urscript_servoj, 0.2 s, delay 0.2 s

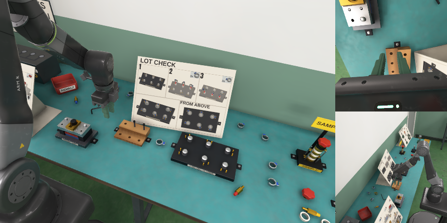R joints -9 34 104 0 43 -82, 469 -2 123, -1 0 -100, 100 1 -1, 26. Torso joints 482. Base. Camera -40 -415 716, 70 23 -68, 36 -93 5
servoj([-0.1522, 0.5929, 1.8104, 0.0067, 0.7421, -1.4335])
rq_move(194)
set_torso([0.482])
set_base([0.000, 0.000, 0.0000])

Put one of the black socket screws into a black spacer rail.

servoj([0.0304, 0.6920, 1.6726, -0.0045, 0.7786, -1.6083])
set_base([0.000, 0.000, -0.0003])
